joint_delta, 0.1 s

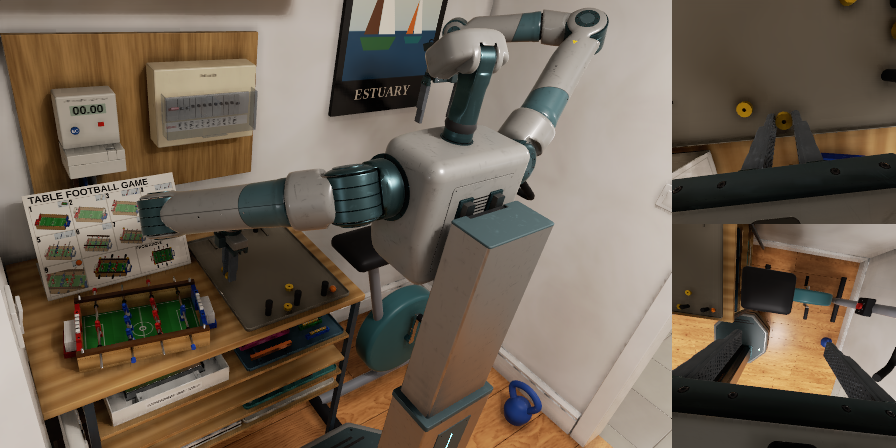R joints -15 130 22 117 127 -75 35, 462 -388 1376, 0 0 -100, 0 -100 0, 128. L joints 63 43 -96 96 66 -69 151, 561 254 887, 0 0 -100, -100 -4 0, 25. Torso joints 917. Base. Camera -569 806 1903, 65 -54 -53, -57 -81 14

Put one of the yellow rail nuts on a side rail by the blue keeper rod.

R500500500501500500500500 L523574523539533478514475 B500500500
